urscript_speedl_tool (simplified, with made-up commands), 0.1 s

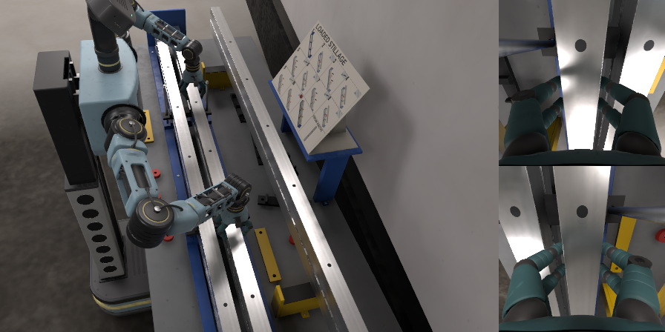R 35 1121 735, 0 100 0, 96 0 27, 43, tips 19 -29 130, 19 30 131, -19 30 131, -19 -29 131. L -160 1122 1438, 0 100 0, -96 0 -26, 43, tips 18 28 130, 19 -31 131, -19 -31 131, -19 28 131. Base. Camera 1265, 6 74 67, 100 -8 0

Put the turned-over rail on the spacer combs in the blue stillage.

right: speedl(in_tool([-0.006, -0.007, 0.039, 0.00, 0.00, 0.00]), a=5)
right: rq_move(191)
right: set_thumb([0.000, 0.000, 0.000])
right: set_index([0.000, 0.000, 0.000])
right: set_middle([0.000, 0.000, 0.000])
right: set_ring([0.000, 0.000, 0.000])
left: speedl(in_tool([0.003, 0.000, 0.037, 0.00, 0.00, 0.00]), a=5)
left: rq_move(190)
left: set_thumb([0.000, 0.000, 0.000])
left: set_index([0.000, 0.000, 0.000])
left: set_middle([0.000, 0.000, 0.000])
left: set_ring([0.000, 0.000, 0.000])
set_base([0.000, 0.000, 0.00])
